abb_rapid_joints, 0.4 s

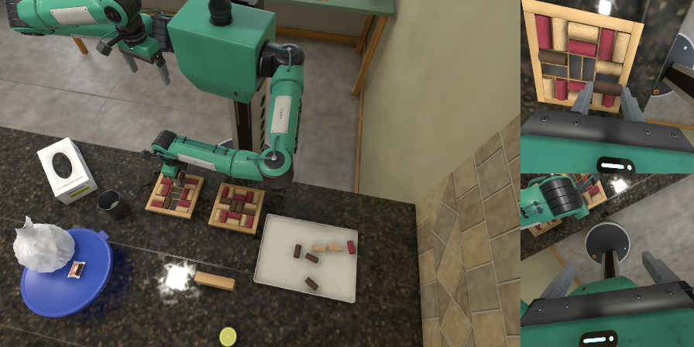R joints 123 34 -75 118 -49 104 -81, 355 -101 435, 0 0 -100, -10 -99 0, 110. L joints 86 17 -97 107 83 -83 10, 482 -25 69, 2 -1 -100, -99 -16 -1, 44. Torso joints 707. Base. Camera 886 453 1049, -47 -17 -87, -36 93 0
T_ROB_R: MoveAbsJ [122.7,33.7,-74.6,118.2,-49.1,103.9,-80.5], vmax, fine, tool0;
T_ROB_R: g_MoveTo 110.0;
T_ROB_L: MoveAbsJ [86.1,16.6,-97.0,106.6,83.0,-82.8,9.7], vmax, fine, tool0;
T_ROB_L: g_MoveTo 44.1;
Set_torso [707.3];
Set_base [0.0,0.0,0.0];

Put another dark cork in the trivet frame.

T_ROB_L: MoveAbsJ [85.8,16.6,-97.2,106.5,82.6,-82.5,9.6], vmax, fine, tool0;
T_ROB_L: g_MoveTo 39.9;
Set_base [0.2,0.2,0.0];
